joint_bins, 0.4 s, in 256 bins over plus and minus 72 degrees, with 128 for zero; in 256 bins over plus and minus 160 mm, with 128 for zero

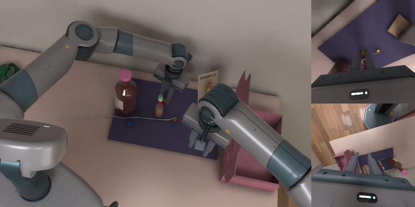R joints 118 52 -91 131 -63 95 -100, 417 -236 416, 0 0 -100, 0 100 0, 36. L joints 84 6 -107 62 100 -76 54, 668 6 74, -14 0 -99, 0 -100 0, 16. Torso joints 763. Base. Camera -25 -303 1411, 43 22 -88, 55 -83 7

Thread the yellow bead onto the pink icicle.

128 128 128 128 128 128 128 71 141 133 133 140 135 118 135 26 127 128 128 128
